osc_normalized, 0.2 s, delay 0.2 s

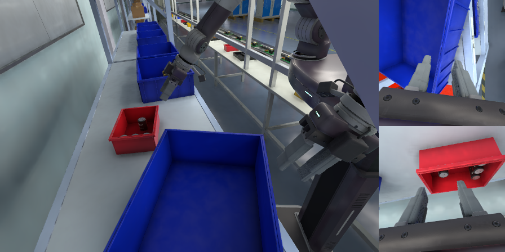R 631 -36 158, 61 9 -79, -16 99 -1, 54. L 303 381 190, 48 -5 -88, -87 11 -48, 39. Camera 465 659 482, 9 -82 -57, -100 -6 -7

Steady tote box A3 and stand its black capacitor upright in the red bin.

[0.004, 0.003, -0.002, 0.000, 0.000, 0.000, -0.14, 0.004, 0.002, -0.002, 0.000, 0.000, 0.000, 0.17]
